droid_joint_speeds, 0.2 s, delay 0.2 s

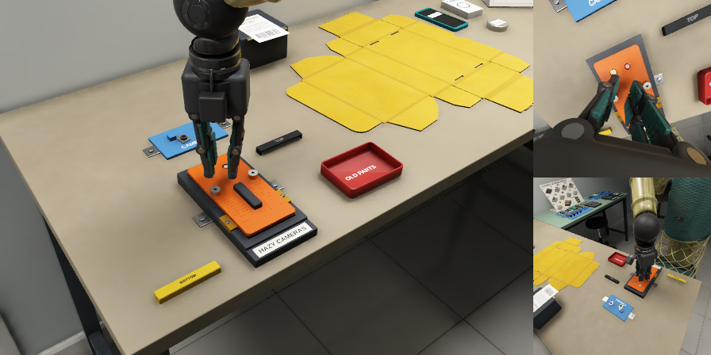R joints 135 -3 34 90 -26 -54 76, 757 94 73, 0 -1 -100, -54 -84 1, 21. Torso joints 470. Base. Camera 205 328 536, 67 -37 -64, -48 -88 1

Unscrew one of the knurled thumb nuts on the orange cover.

[-0.04, -0.03, -0.03, 0.02, 0.00, 0.06, 0.01, 0.82, 0.000, 0.000, 0.000, 0.00]
